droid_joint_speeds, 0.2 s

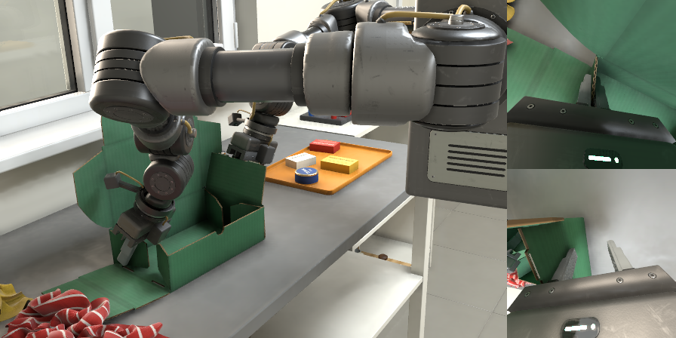R joints 87 28 -102 105 -57 -16 -7, 545 -106 73, 26 29 -92, -13 -93 -33, 57. L joints 91 15 -124 88 -49 -29 -19, 643 156 23, 53 3 -85, 0 -100 -4, 4. Torso joints 777. Base. Camera -43 932 547, 44 -83 -34, -89 -45 -4

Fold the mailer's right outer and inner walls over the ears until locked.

[-0.38, 0.57, 0.18, 0.47, 0.74, -0.39, -0.26, 0.45, 0.01, -0.01, 0.01, 0.01, -0.03, -0.01, 0.03, 1.00, 0.000, 0.000, 0.000, 0.00]
